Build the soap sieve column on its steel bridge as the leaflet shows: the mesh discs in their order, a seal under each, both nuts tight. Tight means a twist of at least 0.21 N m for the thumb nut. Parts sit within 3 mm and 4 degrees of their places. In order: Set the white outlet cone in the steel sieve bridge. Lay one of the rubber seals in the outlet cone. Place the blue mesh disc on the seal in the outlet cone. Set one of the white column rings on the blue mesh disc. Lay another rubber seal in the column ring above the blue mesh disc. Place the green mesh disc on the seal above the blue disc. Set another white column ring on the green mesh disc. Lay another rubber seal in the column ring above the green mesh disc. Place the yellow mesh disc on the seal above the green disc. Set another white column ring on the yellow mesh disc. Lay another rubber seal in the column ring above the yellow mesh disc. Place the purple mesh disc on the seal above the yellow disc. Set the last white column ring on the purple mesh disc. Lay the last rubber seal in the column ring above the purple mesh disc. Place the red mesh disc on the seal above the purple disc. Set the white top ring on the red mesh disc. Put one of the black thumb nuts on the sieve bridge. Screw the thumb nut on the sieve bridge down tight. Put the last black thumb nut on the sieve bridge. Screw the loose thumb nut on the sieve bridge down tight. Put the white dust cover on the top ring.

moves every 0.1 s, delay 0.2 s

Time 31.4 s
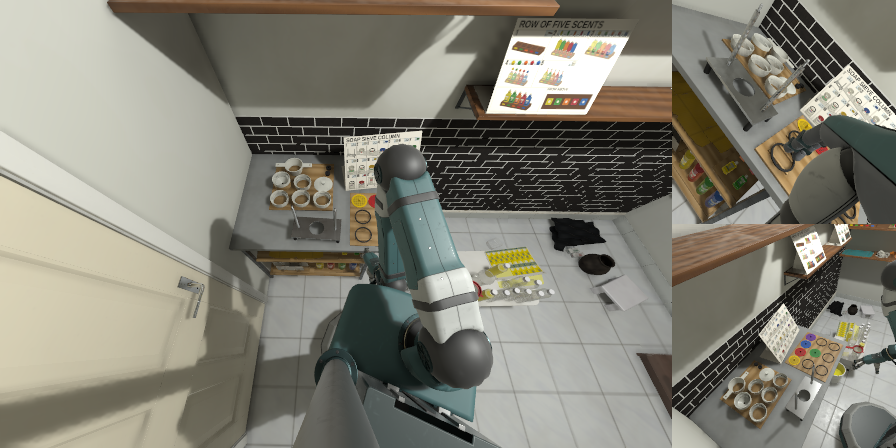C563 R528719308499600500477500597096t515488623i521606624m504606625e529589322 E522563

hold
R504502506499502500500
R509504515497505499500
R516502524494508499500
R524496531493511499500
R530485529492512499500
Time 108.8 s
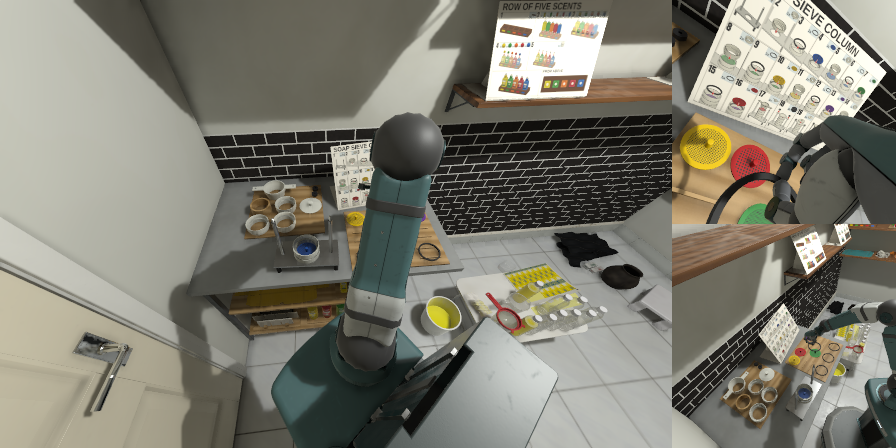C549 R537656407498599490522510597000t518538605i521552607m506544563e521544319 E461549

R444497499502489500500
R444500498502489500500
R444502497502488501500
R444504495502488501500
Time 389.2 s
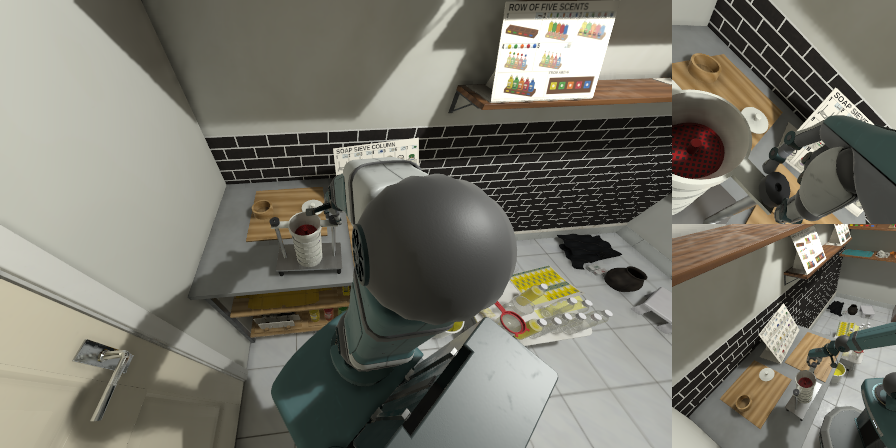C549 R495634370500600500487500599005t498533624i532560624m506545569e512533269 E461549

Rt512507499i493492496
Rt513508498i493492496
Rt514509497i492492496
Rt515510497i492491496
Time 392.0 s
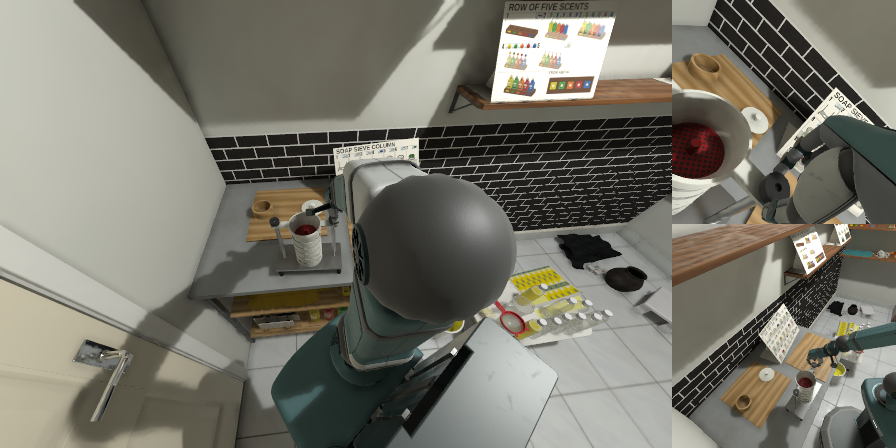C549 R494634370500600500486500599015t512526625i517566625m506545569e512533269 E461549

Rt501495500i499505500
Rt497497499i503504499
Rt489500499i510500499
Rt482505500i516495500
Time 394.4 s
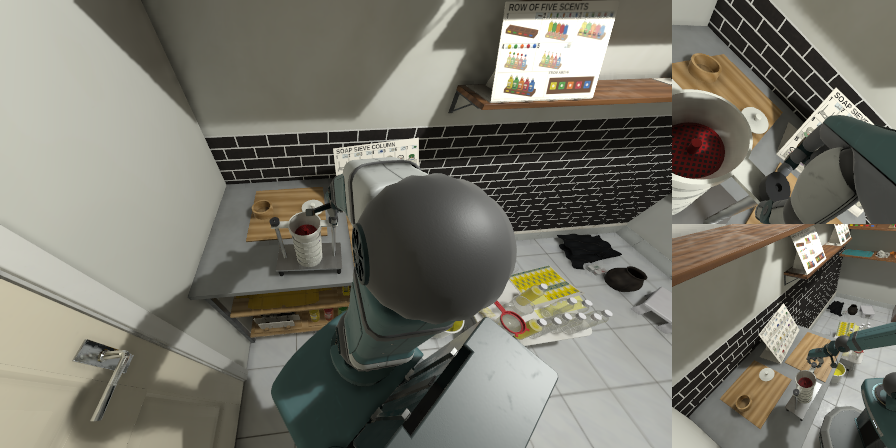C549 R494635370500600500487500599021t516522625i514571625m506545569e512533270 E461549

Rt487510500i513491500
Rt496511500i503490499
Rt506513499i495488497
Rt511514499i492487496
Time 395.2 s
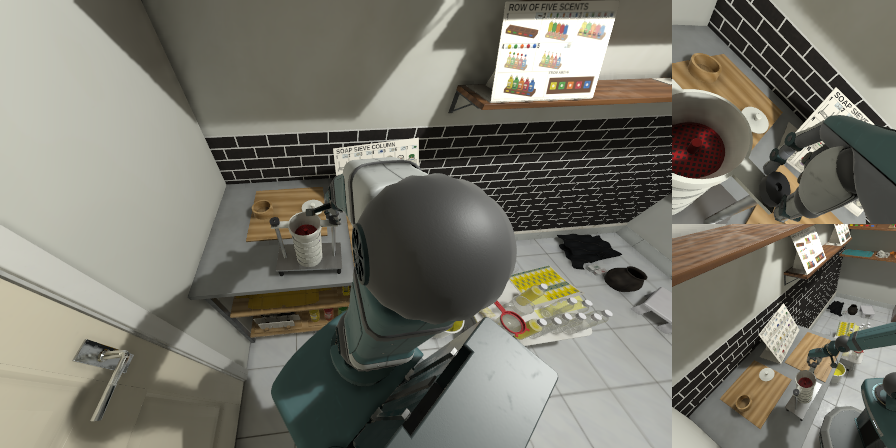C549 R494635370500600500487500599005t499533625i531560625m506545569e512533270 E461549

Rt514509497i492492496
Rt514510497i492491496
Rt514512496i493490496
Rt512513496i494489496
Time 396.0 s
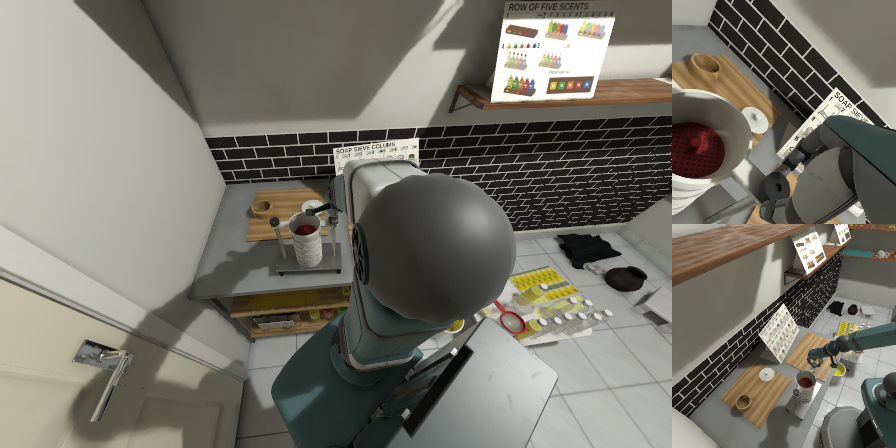C549 R494635370500600500486500599015t514525625i516566625m506545569e512533269 E461549

R500500500t496497500i504504500
Rt487501500i511499500
Rt482506500i517494500
Rt483509499i515492500
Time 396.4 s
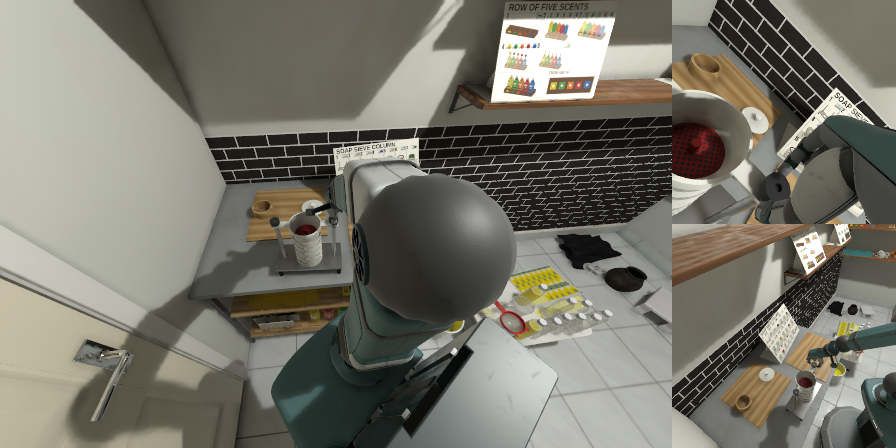C549 R494635370500600500487500599021t516522625i515571625m506545569e512533269 E461549

Rt493510499i508491499
Rt503512499i499489498
Rt510514500i493487497
Rt512509500
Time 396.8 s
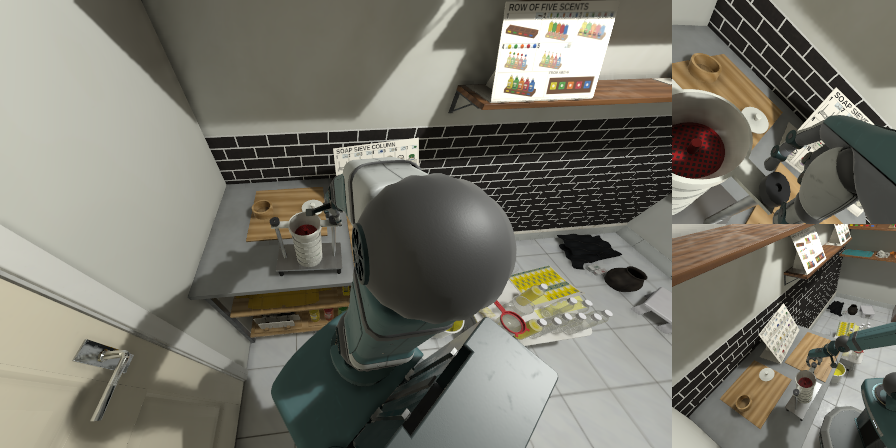C549 R494635370500600500487500599011t497529625i533564625m506545569e512533270 E461549

Ri493491498
Rt511507499i493492497
Rt512508498i492492496
Rt513508498i492492496
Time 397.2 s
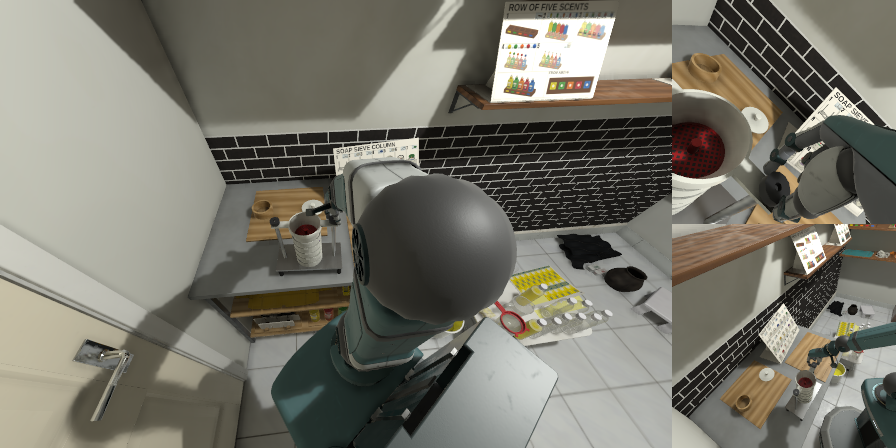C549 R495635370500600500487500599006t500532625i530560625m506545569e512533270 E461549

Rt514510497i492491496
Rt514511497i493490496
Rt513513496i494489496
hold
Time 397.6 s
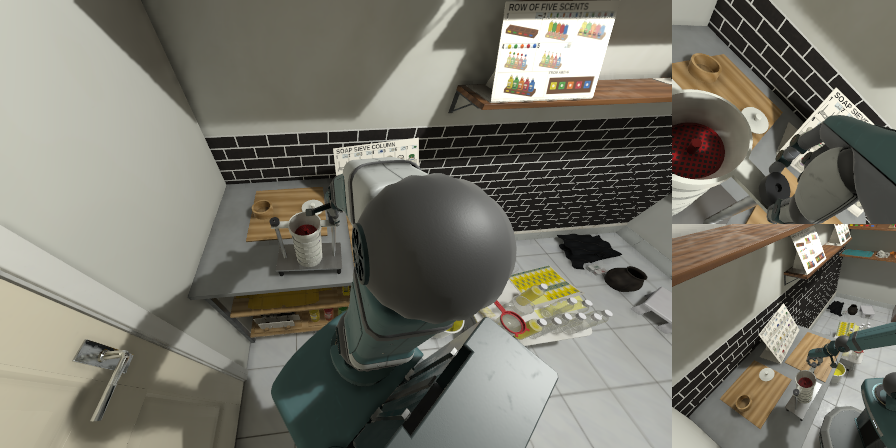C549 R494635370500600500487500599013t506527625i523565625m506545569e512533270 E461549

Rt505500499i497501500
Rt503497499i498504500
Rt502495500i499505500
Rt498497500i501504500
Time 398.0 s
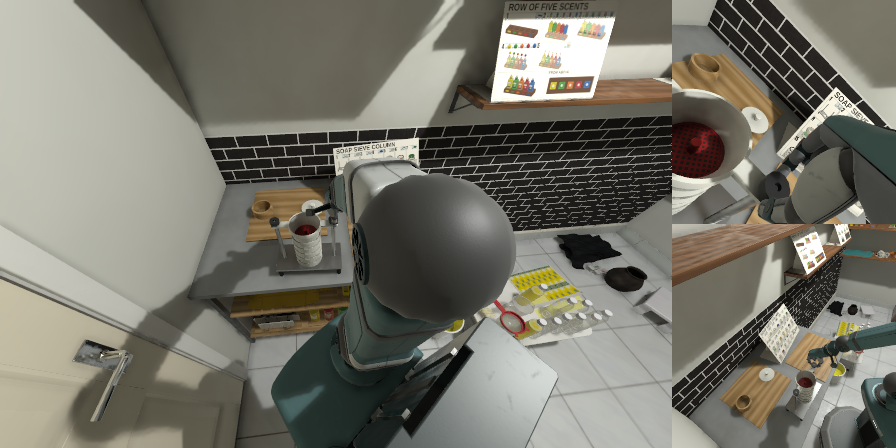C549 R494635370500600500486500599015t515525625i515567625m506545569e512533270 E461549

Rt490499500i508501500
Rt483504500i515496500
Rt482508500i517492500
Rt488510500i511491500
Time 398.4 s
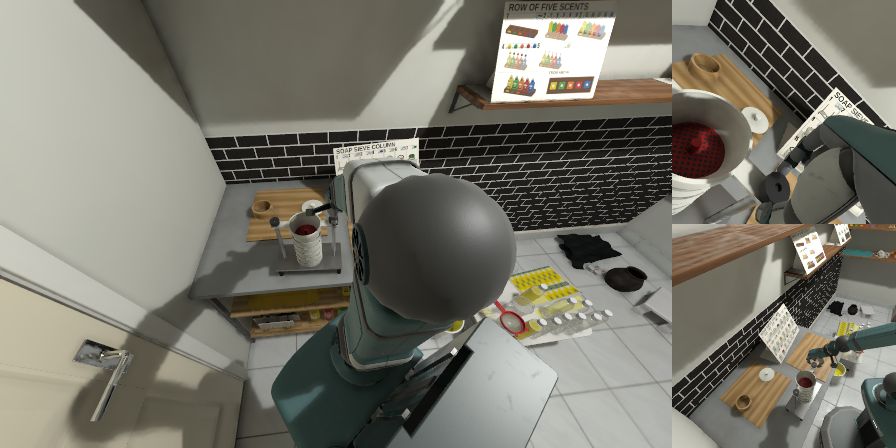C549 R494635370500600500487500599022t513521625i517571625m506545569e512533269 E461549

Rt499512500i502490499
Rt508514499i494487497
Rt511513499i492487496
Rt512508500i494491497
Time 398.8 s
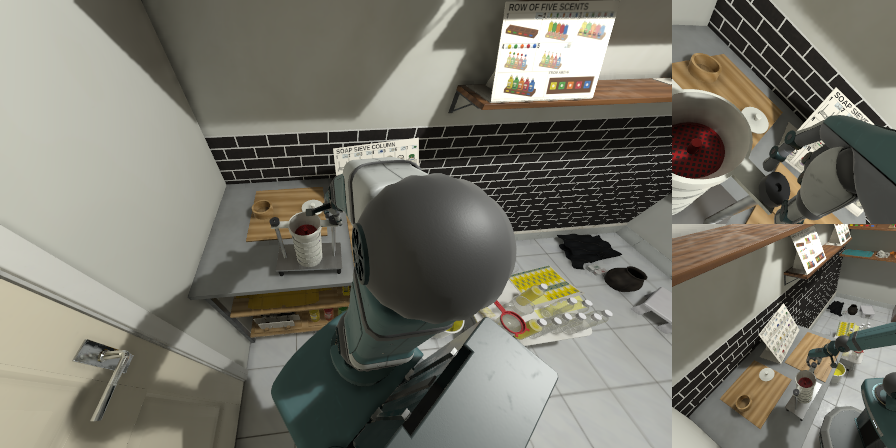C549 R494635370500600500487500599008t496530625i533562625m506545569e512533270 E461549

Rt512507500i494492497
Rt512507499i493492497
Rt513508498i492492496
Rt514509497i492492496
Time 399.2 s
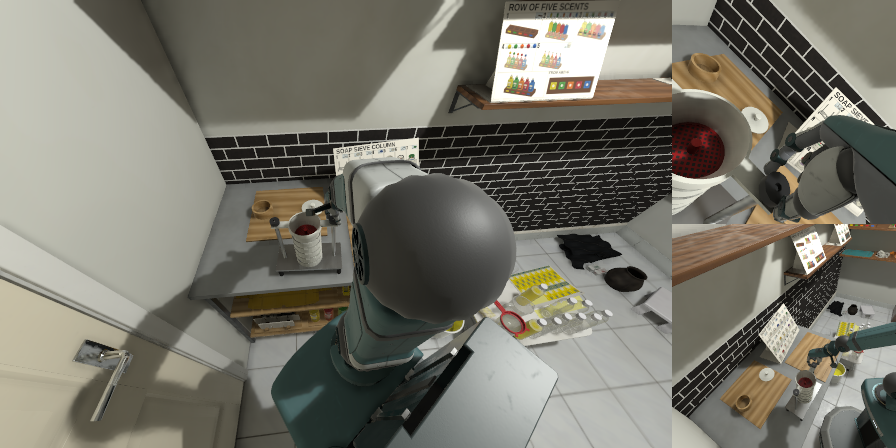C549 R494635370500600500487500599006t500532625i530560625m506545569e512533269 E461549

Rt515510497i492491496
Rt514511497i493490497
Rt513513497i495489497
Rt510514496
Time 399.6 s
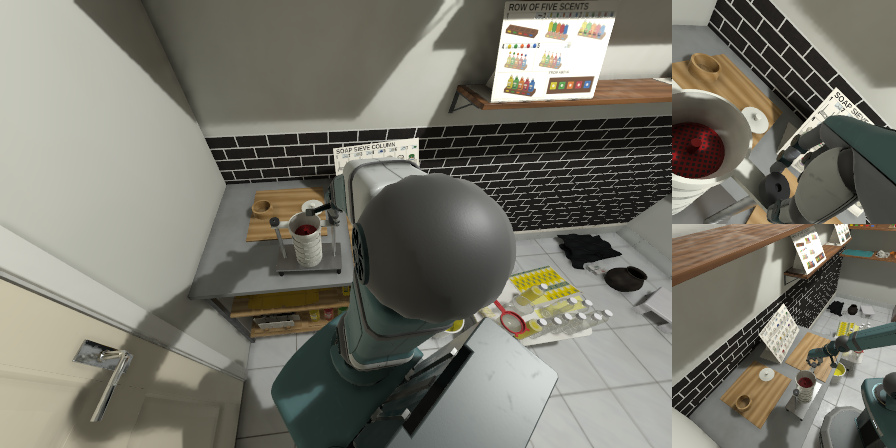C549 R494635370500600500487500599013t507527625i522565625m506545569e512533270 E461549

Rt504498500i498502500
Rt502495500i498505500
Rt501495500i499505500
Rt494498500i505503500
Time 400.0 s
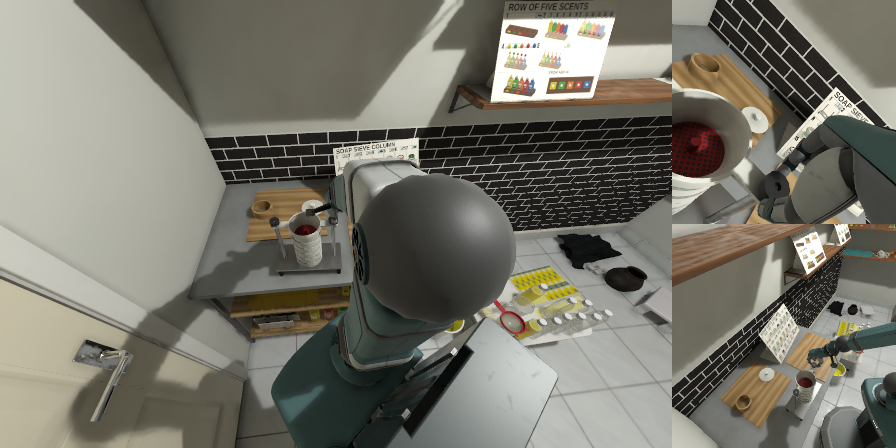C549 R494635370500600500486500599015t515525625i515567625m506545569e512533270 E461549

Rt486502500i513498500
Rt481507500i517493500
Rt485509499i514491499
Rt495511499i506490499
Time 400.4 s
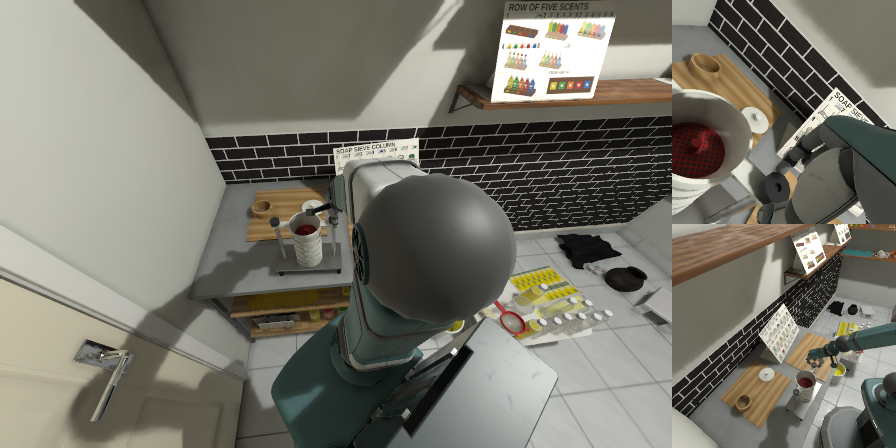C549 R494635370500600500487500599021t510522625i520571625m506545569e512533269 E461549

Rt505513499i497489498
Rt510514499i492487497
Rt511508500i493491497
Rt511507500
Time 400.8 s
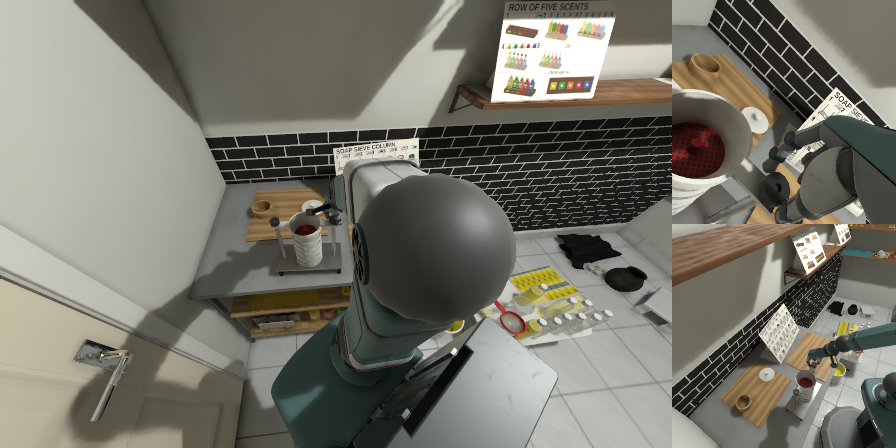C549 R494635370500600500487500599005t498532625i532560625m506545569e512533270 E461549

Rt512507499i494492497
Rt513508498i493492496
Rt514508497i492492496
Rt514509497i492491496
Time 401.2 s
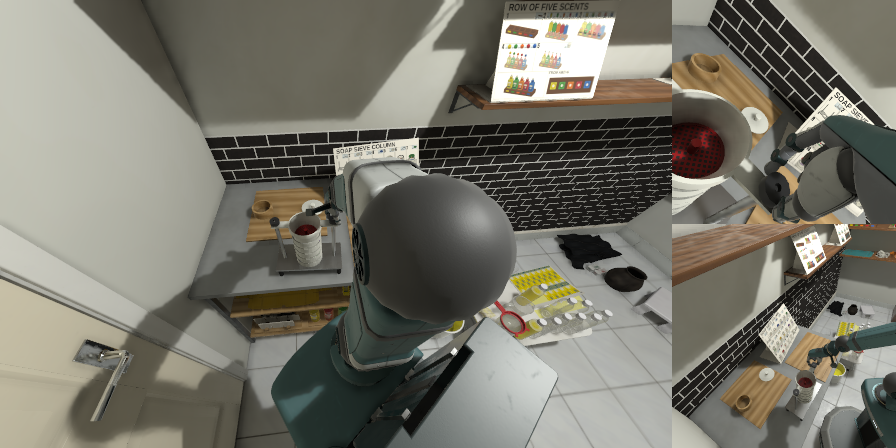C549 R494635370500600500487500599007t501531625i529561625m506545569e512533269 E461549

Rt514511497i492490496
Rt513513497i493489497
Rt511514497
Rt505500500i497502500
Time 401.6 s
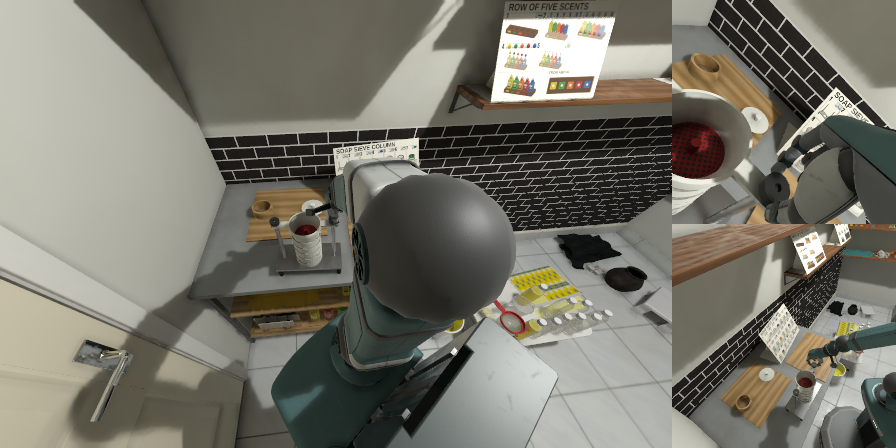C549 R494635370500600500487500599014t509526625i521565625m506545569e512533269 E461549

Rt502497500i499504500
Rt501495500i499505500
Rt497497500i503504500
Rt489500500i510500500
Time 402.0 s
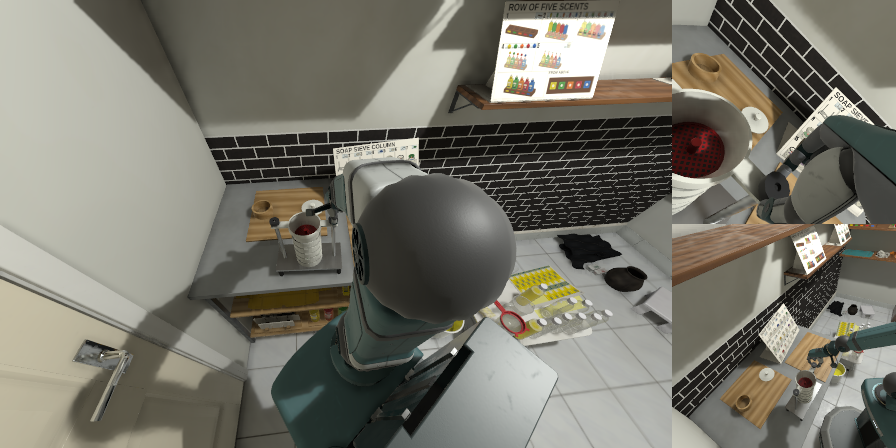C549 R494635370500600500486500599017t515524625i515568625m506545569e512533270 E461549

Rt483505500i517495500
Rt483509499i517491499
Rt490510499i509491499
Rt501512499i500489498
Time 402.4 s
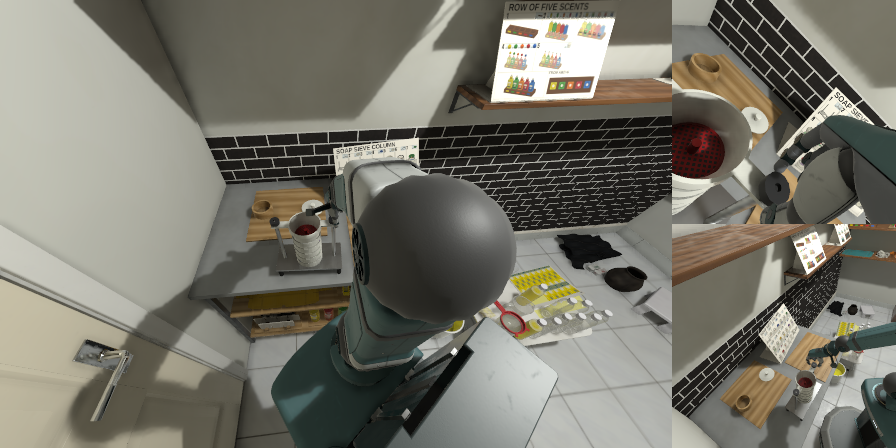C549 R494635370500600500487500599020t506522625i524570625m506545569e512533270 E461549

Rt509513500i493487498
Rt510512499i492488497
Rt511507500i493491498
Rt512507500i494492497
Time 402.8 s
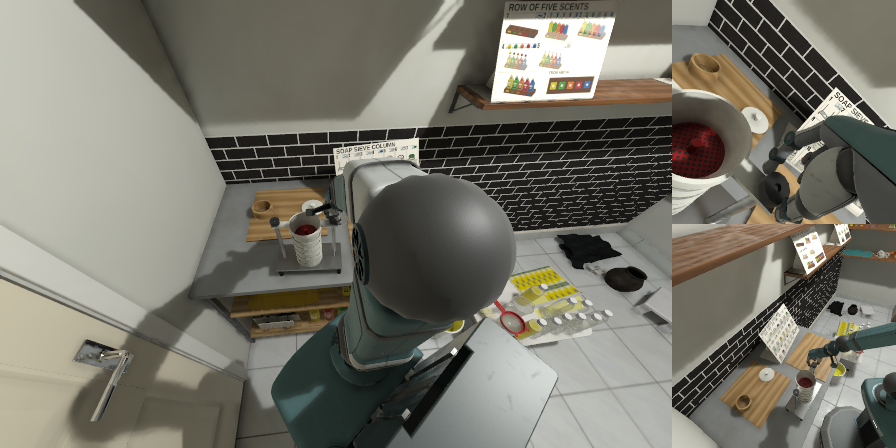C549 R494635370500600500487500599004t498533625i532559624m506545569e512533270 E461549

Rt513507499i493492496
Rt514508498i493492496
R500501500t514509497i491492496
Rt515510497i492491496
